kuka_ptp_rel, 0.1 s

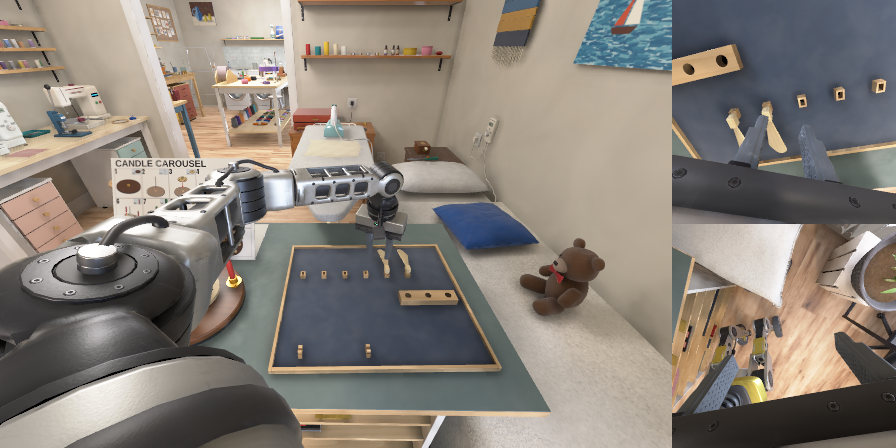R joints 161 65 -120 108 128 -115 44, 300 -320 454, 0 0 -100, 0 -100 0, 110. L joints 68 57 -74 76 75 -81 44, 516 396 103, 9 4 -100, -42 91 0, 36. Torso joints 416. Base. Head 50 34. Camera 97 68 538, 53 63 -56, 77 -64 0

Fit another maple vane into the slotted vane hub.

L: PTP_REL {A1 0.12, A2 -3.30, A3 0.00, A4 -4.14, A5 -1.06, A6 0.36, A7 3.12}
